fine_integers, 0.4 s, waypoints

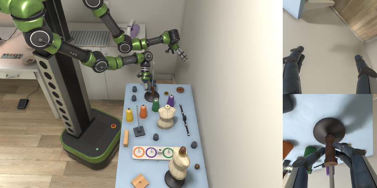R 493 200 855, 42 -3 -91, 6 100 0, 15, tips 0 -17 144, 12 16 146, -12 14 146. L 545 576 917, 40 24 -88, -83 51 -24, 126, tips 0 75 145, 12 -74 147, -12 -74 147. Base. Camera 911 -794 1977, -31 60 -74, 89 45 0
49293,19956,85522,863,27026,-205,1536,0,-1746,14413,1151,1589,14591,-1151,1411,14586,54550,57587,91719,-13582,22790,-47,12610,0,7518,14543,1151,-7409,14653,-1151,-7409,14653,0,0,0

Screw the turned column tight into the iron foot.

49273,20017,85682,-2257,26986,465,1527,0,-1863,14418,1152,1706,14603,-1151,1521,14597,54555,57625,91673,-13584,22789,-53,12610,0,7519,14542,1151,-7410,14652,-1151,-7410,14652,22,10,-4
